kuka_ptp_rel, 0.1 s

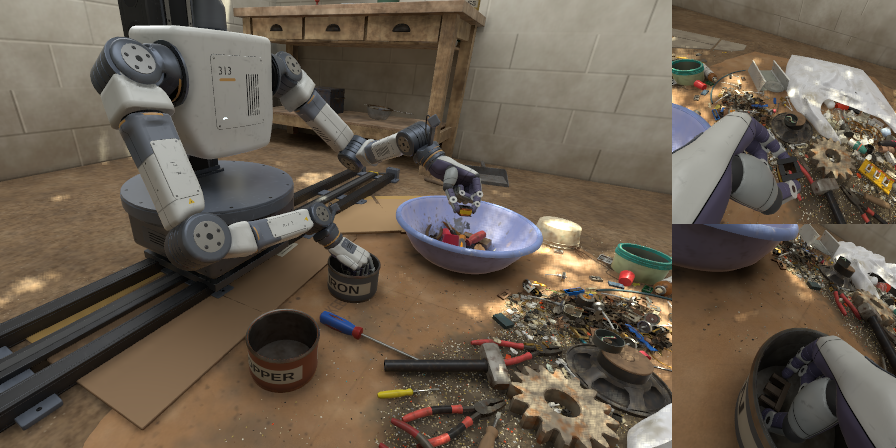R joints 33 9 -87 90 -5 -65 88, 417 127 28, 3 22 -98, 98 16 7, 28, tips 20 19 125, 14 78 125, 6 44 63, -10 43 57, -22 41 52. L joints 33 33 -31 104 25 -59 86, 658 151 296, 37 -65 -67, -87 -50 0, 11, tips 14 -28 124, 15 -63 125, 6 -45 62, -10 -43 56, -22 -41 51. Torso joints 40. Base. Camera 764 -627 577, -45 79 -42, 86 51 5

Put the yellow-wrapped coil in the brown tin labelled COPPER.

R: GRIP(29.9)
R: SET_index({index_x 0.2, index_y -2.4, index_z 0.0})
R: SET_middle({middle_x 0.0, middle_y -0.4, middle_z 2.1})
R: SET_ring({ring_x 0.1, ring_y -0.6, ring_z 3.9})
R: SET_little({little_x 1.0, little_y -1.6, little_z 3.8})
L: GRIP(0.0)
